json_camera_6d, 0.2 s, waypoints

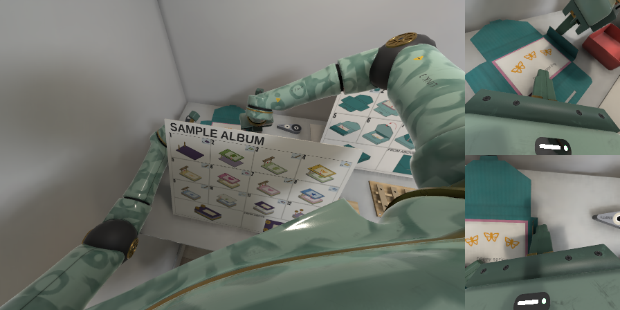R 86 -111 693, 3 12 99, 99 -12 -2, 0. L -50 -67 662, 73 -10 68, 52 72 -45, 0. Base. Camera 544, 0 -53 -85
{"right": {"position": [0.086, -0.111, 0.693], "rotation": [-0.118, -0.985, 0.128, 0.992, -0.121, -0.016], "gripper": 0.000}, "left": {"position": [-0.050, -0.067, 0.662], "rotation": [0.446, -0.683, -0.578, 0.520, 0.724, -0.454], "gripper": 0.000}, "base": [0.000, 0.000, 0.000]}

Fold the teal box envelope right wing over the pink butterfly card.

{"right": {"position": [0.085, -0.111, 0.695], "rotation": [-0.120, -0.984, 0.131, 0.992, -0.123, -0.015], "gripper": 0.000}, "left": {"position": [-0.051, -0.058, 0.673], "rotation": [0.465, -0.692, -0.553, 0.521, 0.718, -0.461], "gripper": 0.000}, "base": [0.000, 0.000, 0.000]}
